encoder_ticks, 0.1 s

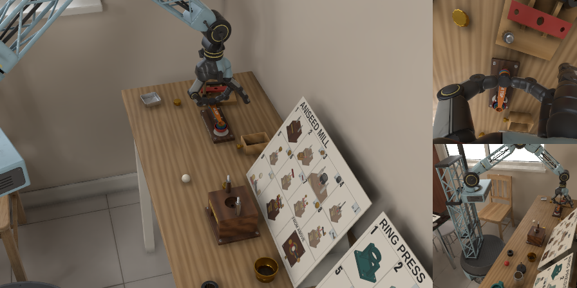R joints -16 56 -21 80 24 48 3, 845 50 56, -1 1 -100, 97 -26 -1, 21, tips 0 -24 157, 30 111 168, 0 20 159, -30 110 168. Torso joints 570. Camera -75 -1192 1156, 46 61 -64, 80 -59 1
1865,2687,1815,2963,2318,2596,2079,21,0,-24,157,30,111,168,0,20,159,-30,110,168,570

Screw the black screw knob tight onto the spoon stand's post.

1824,2702,1744,2961,2390,2616,2302,6,0,-17,154,30,103,173,0,8,153,-30,102,173,569
